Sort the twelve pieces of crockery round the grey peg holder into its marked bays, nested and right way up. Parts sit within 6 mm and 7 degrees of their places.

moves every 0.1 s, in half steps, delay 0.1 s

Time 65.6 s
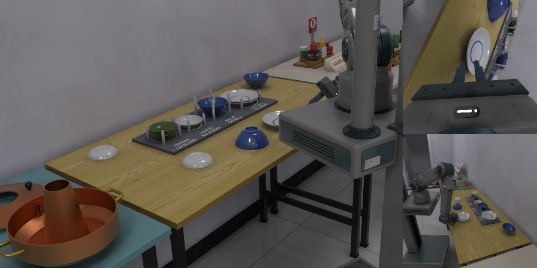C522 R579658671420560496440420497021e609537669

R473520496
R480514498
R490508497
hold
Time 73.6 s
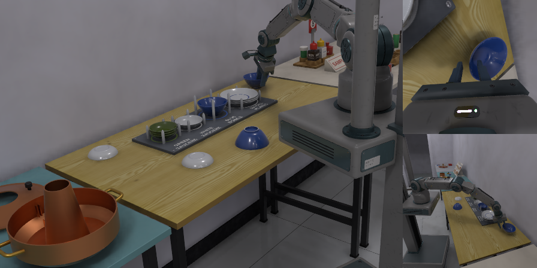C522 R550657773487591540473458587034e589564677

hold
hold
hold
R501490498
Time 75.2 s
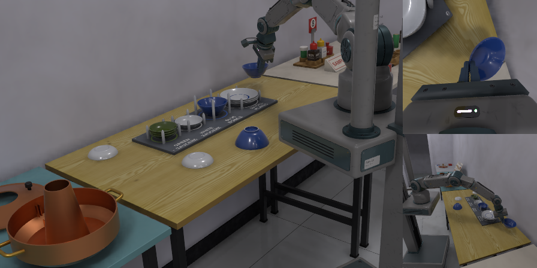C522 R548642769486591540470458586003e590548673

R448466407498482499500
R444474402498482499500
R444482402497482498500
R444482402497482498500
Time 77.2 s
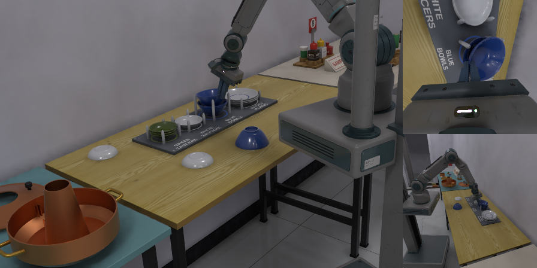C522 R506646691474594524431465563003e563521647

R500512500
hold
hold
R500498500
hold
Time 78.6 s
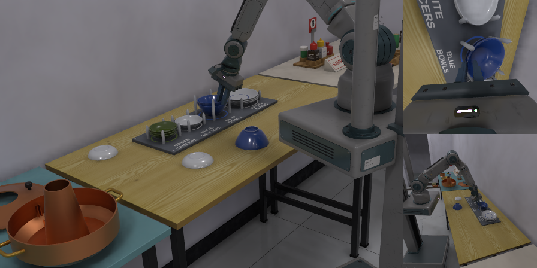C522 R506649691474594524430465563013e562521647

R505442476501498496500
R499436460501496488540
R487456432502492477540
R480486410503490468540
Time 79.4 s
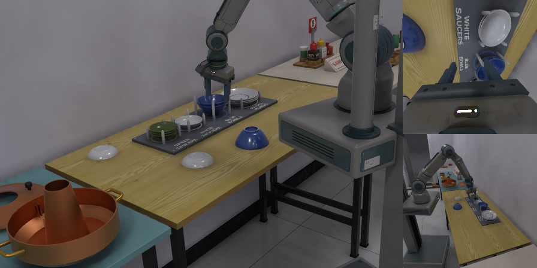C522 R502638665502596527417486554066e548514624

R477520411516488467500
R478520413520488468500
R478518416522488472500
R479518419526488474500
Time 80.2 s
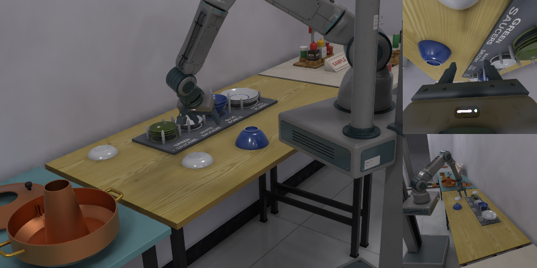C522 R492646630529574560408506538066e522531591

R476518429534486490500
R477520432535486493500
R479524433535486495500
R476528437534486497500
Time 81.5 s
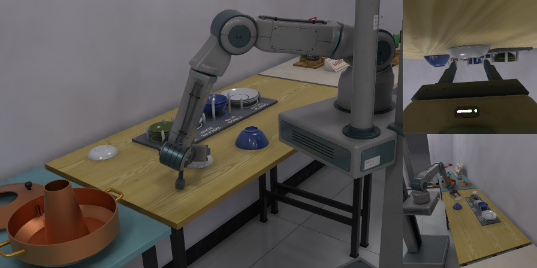C522 R483656605520537591402500522066e514558560

R502506504
R503508507
R504508505
R502508504
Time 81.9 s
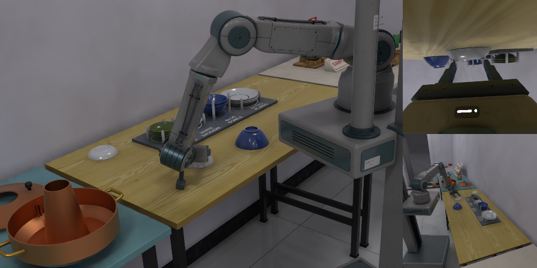C522 R484658606520537590402500522066e513559561

R502510501
R500510500
R500508500
R500500500
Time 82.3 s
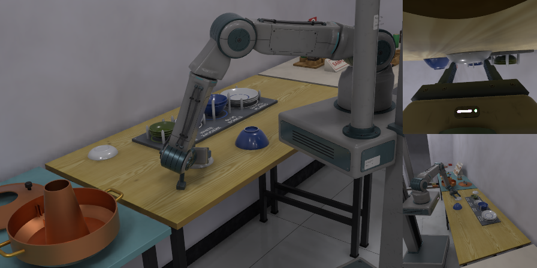C522 R484659606520537591402500522066e513561560

hold
hold
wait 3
R501500498500500500460
R501500498500500500460
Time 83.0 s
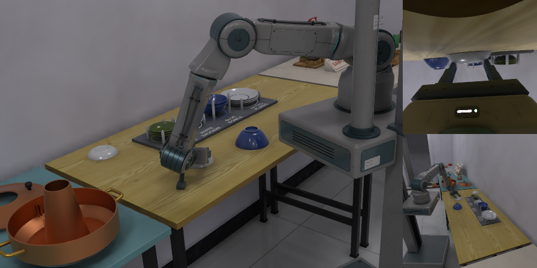C522 R484659606520537591402500522066e513560560

R500500500500500500460
R500504500498500499490
R500502500497500500490
R500494500497500500490
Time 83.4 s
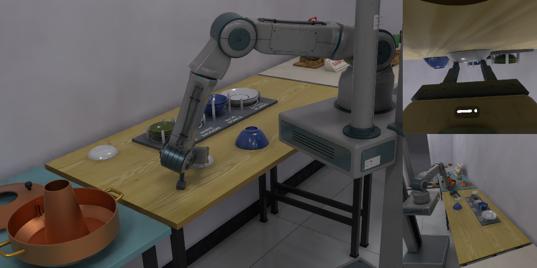C522 R484658606520537591402500522051e513560560

R500484500500500500500
R502472501
R502470501
R500474500
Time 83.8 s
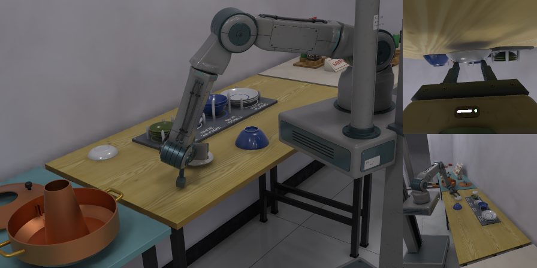C522 R484654606520537591402500522051e514556561

R500482500
R500490500
hold
hold
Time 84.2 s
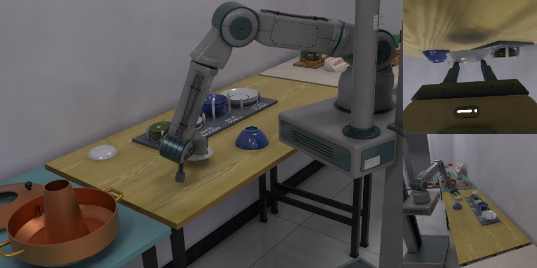C522 R484651606520537591402500522051e515554561

R498488499492502504500
R497478498483504510500
R494478498477504515500
R492488497472506519500
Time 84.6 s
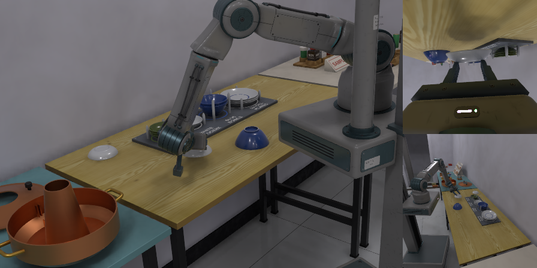C522 R483648606519547586403496524051e517546564

R489496495468508521500
R489498495466508520500
R489500495466506520500
R489502495468506521500
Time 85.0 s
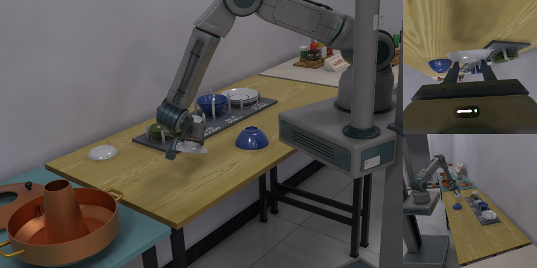C522 R481648605514569571406488531051e520535573

R490504493468506521500
R490504493468508521500
R487504494466508520500
R487506494466506520500
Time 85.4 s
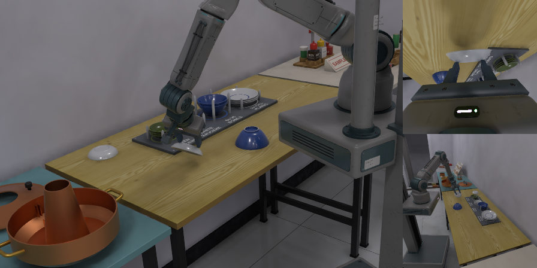C522 R478649603506585552410482539051e524527582

R487506494468506521500
R489504492468506521500
R489502492468506521500
R487504494466506520500
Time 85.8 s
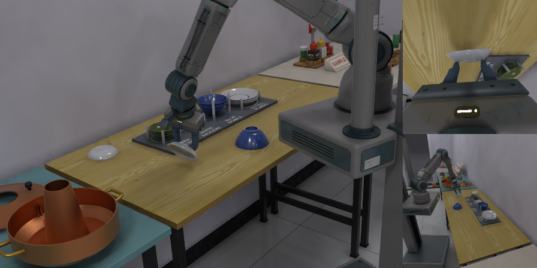C522 R476650602494595531415479548051e528522591

R486504492466508520500
R486502492469508520500
R487502494468506521500
R489502492468506521500
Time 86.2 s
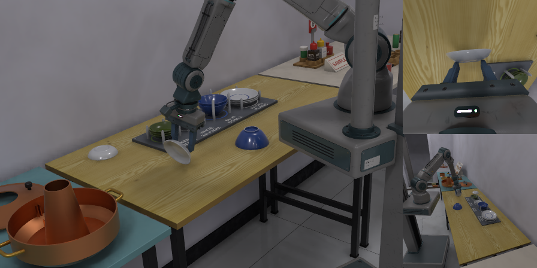C522 R473651600481598509420479557051e532520602

R487500494468506521500
R487502494466506520500
R487502494466506520500
R487502494466508520500
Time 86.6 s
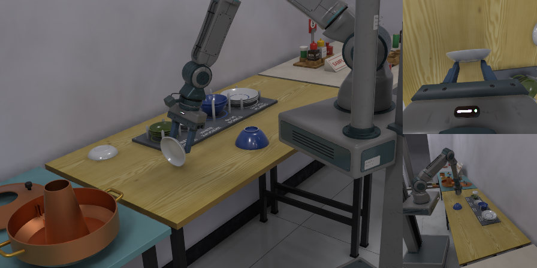C522 R470651598466593487426482565051e536523618

R487500494468508521500
R487502494468506521500
R489502495468506521500
R488502496468506521500
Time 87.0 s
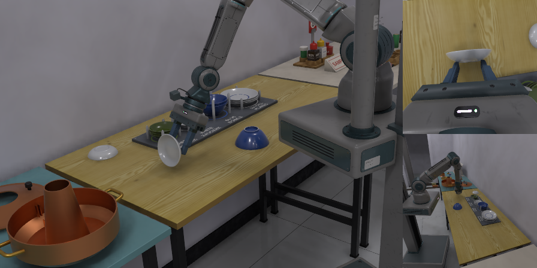C522 R467652597452582469432488572051e541531637

R487502494468506521500
R486504495466508520500
R488508496468506521500
R491512499472506519500
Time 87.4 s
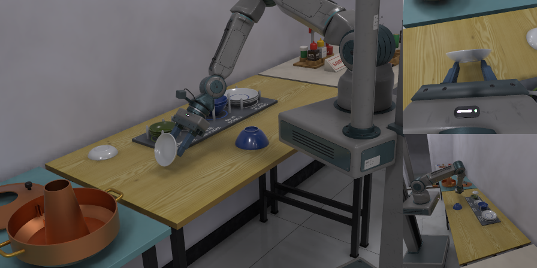C522 R464652596439565454437496578051e549550656

R494522498478504514500
R497530498487504508500
R498532499494502505500
R501528498
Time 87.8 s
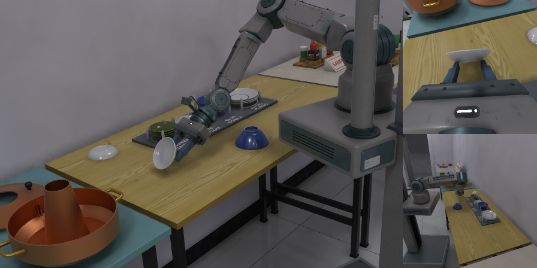C522 R463658595433554449439500580051e554566664

hold
hold
R500500500
hold
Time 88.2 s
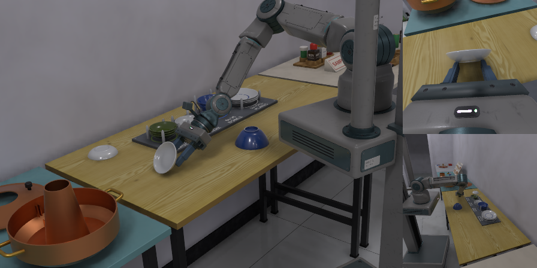C522 R463660595433554449439500579051e553568664

R500500500500500500512
R500502500501500498500
R500504500502500497512
R500504500503500495500
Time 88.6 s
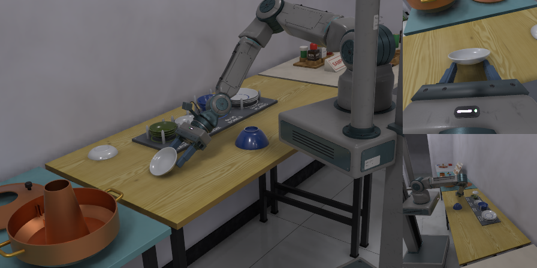C522 R463660595434555450439500579075e552567664

R500504500503500495511
R500504500
R502504501502500497512
R502504501502500497500
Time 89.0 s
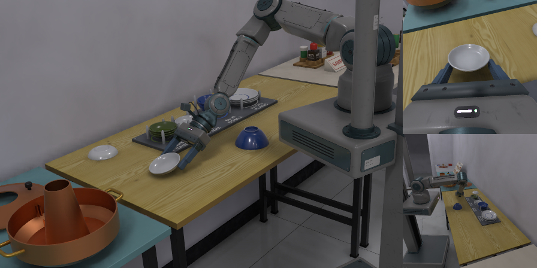C522 R463661595435558451439500579099e550565662

R500504500503500495512
R500504500
R500500500502500497500
R507488505
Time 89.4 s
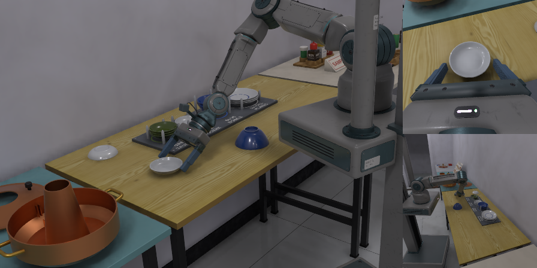C522 R463662595437561452439500580110e549562660

R511470508
R513462509
R510464507
R505480503
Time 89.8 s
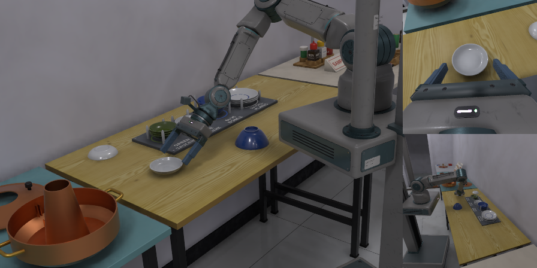C522 R466655597437561452439500580110e552557661

hold
hold
hold
R498500496509498491500
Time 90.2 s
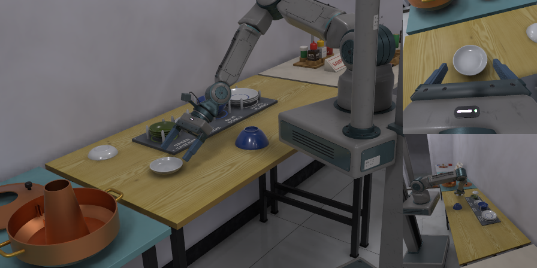C522 R466654597437561452439500580110e553556661

R495502494517494483500
R490502490522494476500
R489504492524494473500
R490502493525494471500
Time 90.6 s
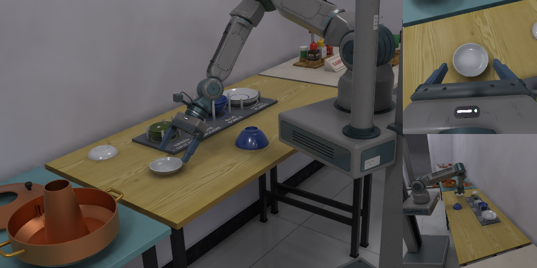C522 R464655596450576459436499577110e544545649

R491502491528492471500
R491502491528492471500
R491500491526494470500
R492502494526494470500
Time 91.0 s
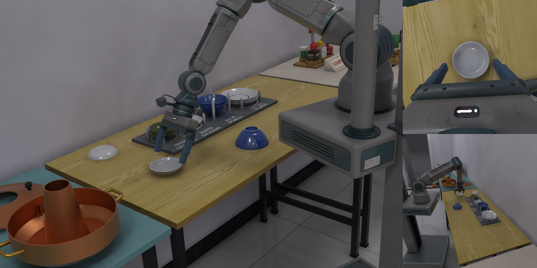C522 R462656594470592474432498573110e535538634

R492500494527492472500
R492500494527492472500
R493500493525494471500
R493500495523496475500
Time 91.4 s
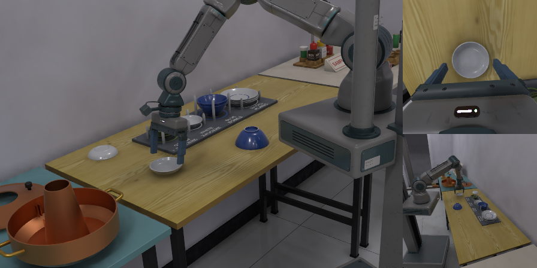C522 R461656593490599491428499569110e527538622

R493498495519496479500
R497498498511496488500
hold
hold
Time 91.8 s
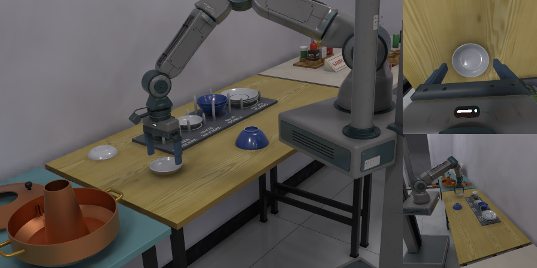C522 R460656592500600500426500567110e523541616

hold
R502516501
R500532503e491524506
R500536503
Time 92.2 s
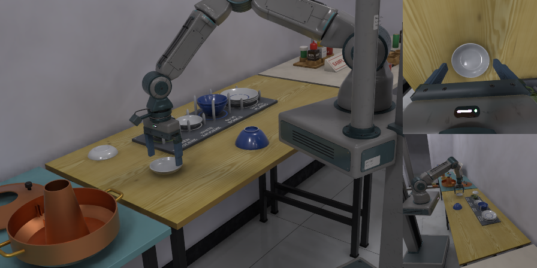C522 R460659593500600500426500567110e522543616

R500528503
R502516501
hold
hold
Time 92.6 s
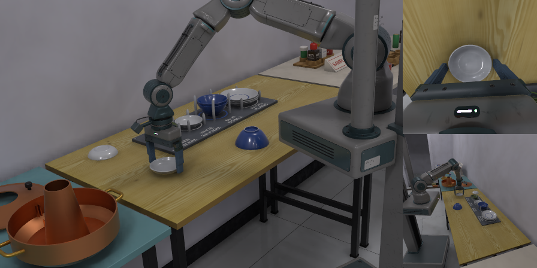C522 R460663593500600499426500567110e521545617

R500498500500500500460
R500498500500500500460
R500500500500500500460
R502500501500500500490
R502496501500500500490
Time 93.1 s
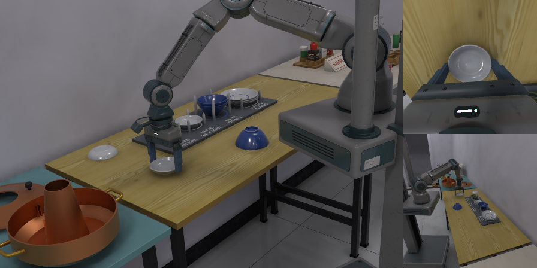C522 R460663593500600499426500567101e521545617

R500476500500500500490
R500456500
R500444500
R501450498
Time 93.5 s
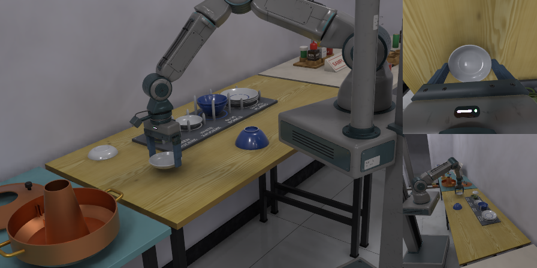C522 R460655593500600499426500567101e523541617

R500468500
hold
hold
hold
R502484511
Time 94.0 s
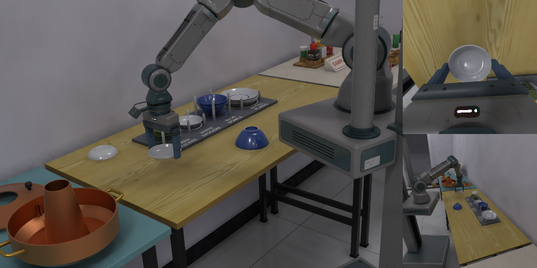C522 R460651593500600500426500567101e524538617

R505468531
R511462561
R516466588
R521474603
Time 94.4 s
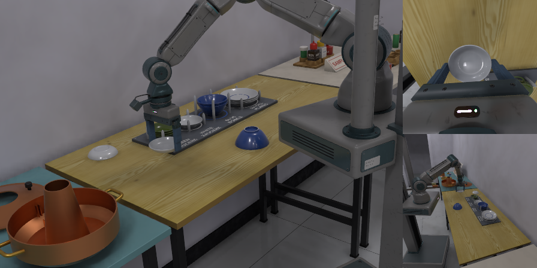C522 R461646602500600500426500567101e530534623

R521482608
R521488608
R520490610
R522492611
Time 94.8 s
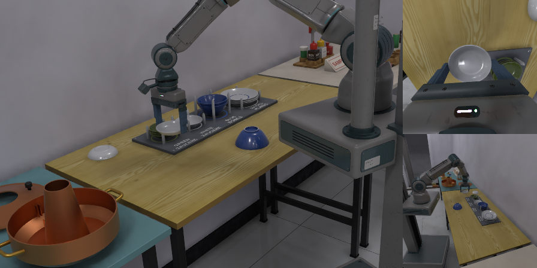C522 R466642624500600499426501567101e538533634

R522492611e536510553
R521494608e535514551
R521494608
R521498608
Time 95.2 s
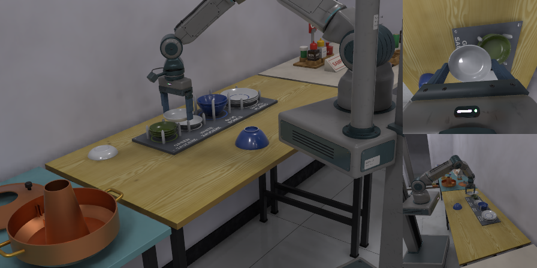C522 R470641647500600499426501567101e545536645

R520500610502500501500
R521510603
R519520592
R513540558
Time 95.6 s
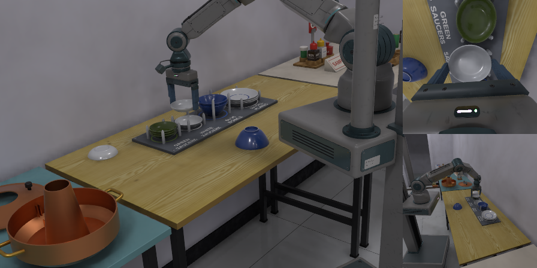C522 R474642669500600500426500567101e549542653

R506558526
R499560504
R498550499
R500536500
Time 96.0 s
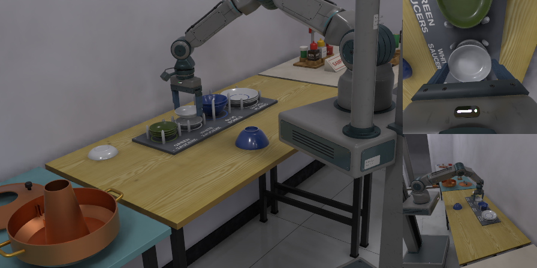C522 R475653675500600500426500567101e547549655

R502528501
R500514500
hold
hold
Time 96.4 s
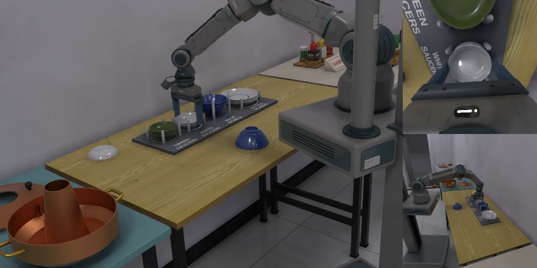C522 R475658675500600500426500567101e547551655

hold
hold
R501500498500500500510
hold
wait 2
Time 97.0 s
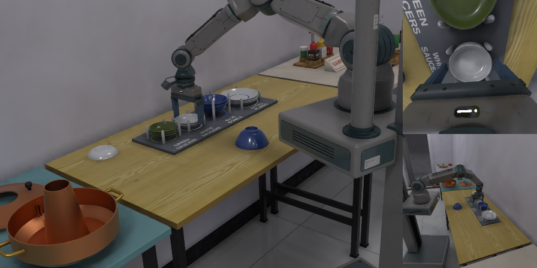C522 R475658675500600500426500567110e547551655

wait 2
R502476501
R497450500
R483434490498506506500
R465440477495512514460
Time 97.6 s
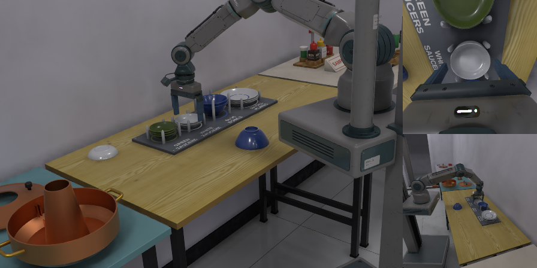C522 R475651675499600500426499567110e548546654

R447460467493520520460
R436482459492524526472e498496496
R429498455490526527500e494506498
R430504458490526527500
